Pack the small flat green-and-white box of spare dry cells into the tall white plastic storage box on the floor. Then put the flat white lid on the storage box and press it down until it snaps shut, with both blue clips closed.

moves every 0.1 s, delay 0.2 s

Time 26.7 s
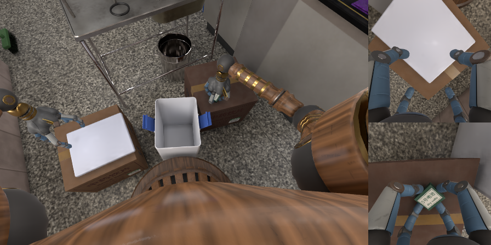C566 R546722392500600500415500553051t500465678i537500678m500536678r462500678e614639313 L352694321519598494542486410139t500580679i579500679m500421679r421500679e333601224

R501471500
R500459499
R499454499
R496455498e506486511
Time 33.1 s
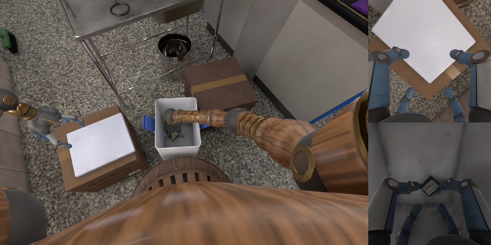C566 R480784357502600501425501566078t500451678i549500679m499548678r451500679e556655320 L353694321519598494542486410139t500580679i579500679m500421679r421500679e333601224

R501446501t500482501i519500500m500520501r481500500e521489513
R501446500t500487500i514500500r487500500e518489512
R500445500e515489512
R500445500e512488513
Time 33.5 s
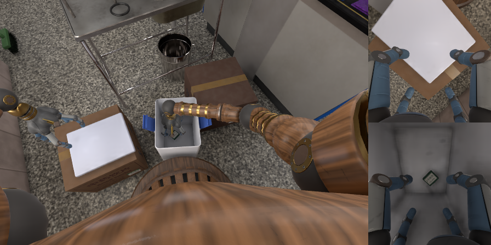C566 R480761357502600501425501566125t500427679i572500679m499572679r427500679e570651323 L353694321519598494542486410139t500580679i579500679m500421679r421500679e333601224

R500445500
R500445500
R500445500e506482519
R500446500e504478523
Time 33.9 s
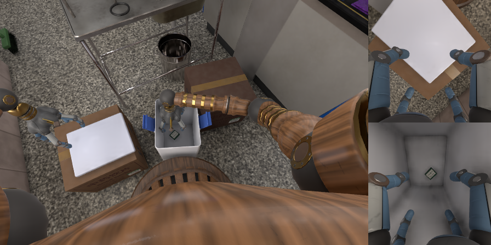C566 R480740357502600501425501566140t500420679i579500679m499579679r420500679e577646328 L353694321519598494542486410139t500580679i579500679m500421679r421500679e333601224

R500446500e502480520
R499446500e500484516
R497448498e496486515
R492453495499501500500e492489513
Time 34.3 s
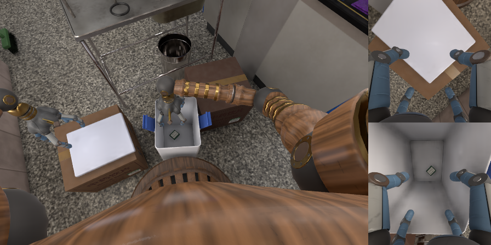C566 R480713357502600501425501566140t500420679i579500679m499579679r420500679e581639335 L353694321519598494542486410139t500580679i579500679m500421679r421500679e333601224

R484464489500503501500e485495509
R474477483500504502500e477501505
R464489477500505503500e470507501
R458497472501507504500e466511497
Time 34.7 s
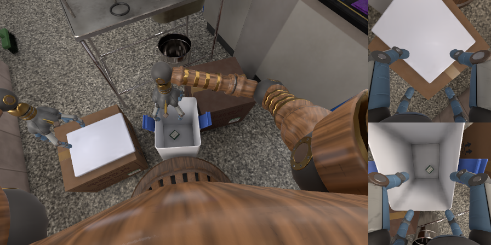C566 R477693354502600501427501568140t500420679i579500679m499579679r420500679e578634340 L353694321519598494542486410139t500580679i579500679m500421679r421500679e333601224

R456501469501508505500e465512494
R456501469501507505500
R456501469501507505500
R456502470501507505500
